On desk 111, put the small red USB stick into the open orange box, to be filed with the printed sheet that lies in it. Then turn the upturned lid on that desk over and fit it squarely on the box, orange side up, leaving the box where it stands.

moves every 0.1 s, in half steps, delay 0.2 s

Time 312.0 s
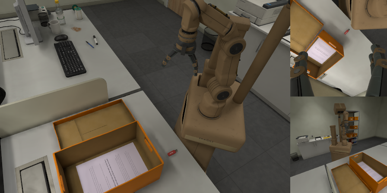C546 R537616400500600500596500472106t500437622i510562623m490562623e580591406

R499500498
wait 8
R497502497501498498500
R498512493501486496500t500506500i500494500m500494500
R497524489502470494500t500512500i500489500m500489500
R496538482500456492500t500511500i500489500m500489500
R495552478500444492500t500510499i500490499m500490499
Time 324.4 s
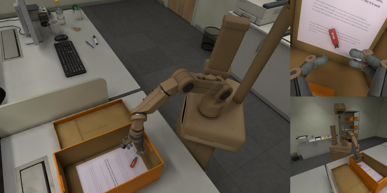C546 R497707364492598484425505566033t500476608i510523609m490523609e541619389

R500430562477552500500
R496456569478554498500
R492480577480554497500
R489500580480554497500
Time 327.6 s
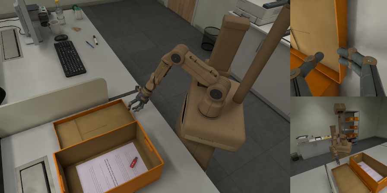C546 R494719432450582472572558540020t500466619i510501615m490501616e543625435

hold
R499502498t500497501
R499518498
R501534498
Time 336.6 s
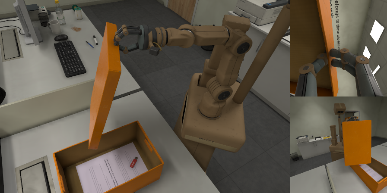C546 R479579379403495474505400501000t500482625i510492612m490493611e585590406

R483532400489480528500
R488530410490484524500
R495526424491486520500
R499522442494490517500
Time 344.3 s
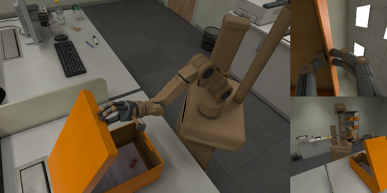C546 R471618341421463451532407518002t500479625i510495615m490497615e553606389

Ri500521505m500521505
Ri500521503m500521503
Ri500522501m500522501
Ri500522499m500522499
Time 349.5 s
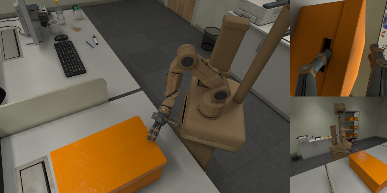C546 R517692367462549421478413457066t500480625i510560624m490561623e544611411

hold
hold
R498512499
R500522500
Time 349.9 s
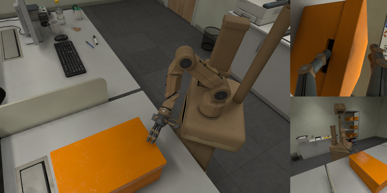C546 R518694367462550422477414455067t500479625i510560624m490561623e543612410

R500524500
R499524498
R499524498
R501524498i500501499
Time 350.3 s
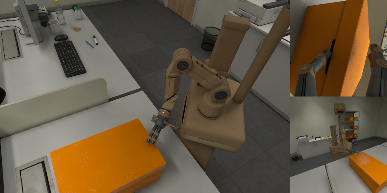C546 R518697367462550422477413455066t500480625i510560624m490561623e540616411

R500520500
R498514499
hold
hold
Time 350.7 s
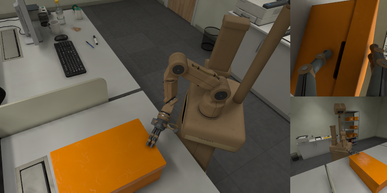C546 R518703367462550422477413455067t500480625i510561624m490561623e537621411

hold
R510490503505498497500t500463498i500497500m500496500
R519474505510496492500t500459498i500501500m500500501
R517454505518494488500m500502500
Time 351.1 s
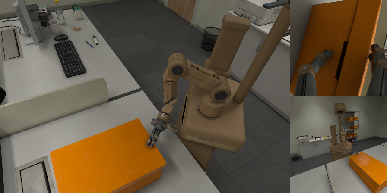C546 R518703367462550422477413455067t500480625i510562623m490562623e537621411

R514436504521492485500t500484497
R510432503522494487500t500492498
R508434502523496490500t500496499
R506438500521500491500
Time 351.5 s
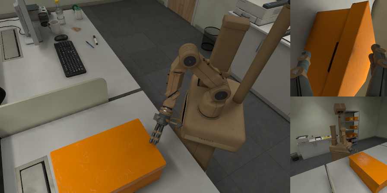C546 R522693368470562427473422444106t500440623i510563623m490562623e549606409

R507442498519502492500
R510448494514500495500
R513452491512498495500
R508454494512500495500
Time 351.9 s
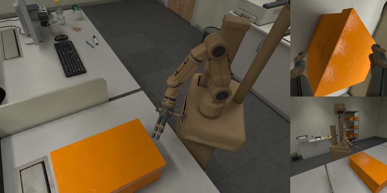C546 R524680369475575439468434432106t500436622i510563623m490562623e569594406

R501456498511502497500
R498464499511504499500
R498476501509504498500
R496488501
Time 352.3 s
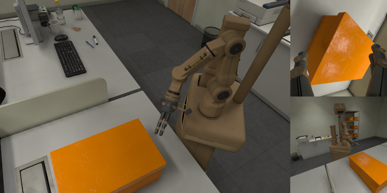C546 R526669369476581446466441426106t500436622i510563623m490562623e581591406

hold
hold
hold
hold
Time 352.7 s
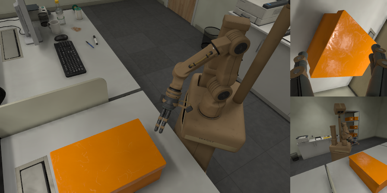C546 R525666369476583450465445425106t500436622i510563623m490562623e583590406

hold
R498500499
hold
hold
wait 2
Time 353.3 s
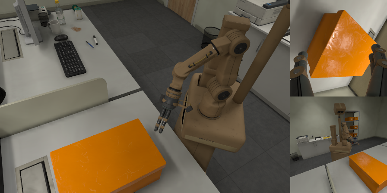C546 R525666369476583450465444425106t500436622i510563623m490562623e583590406

hold
hold
hold
hold
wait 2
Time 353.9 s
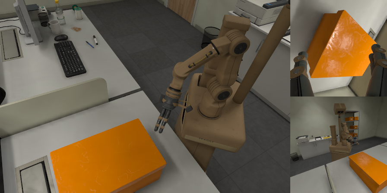C546 R525666369476583450465444425106t500436622i510563623m490562623e583590406

done
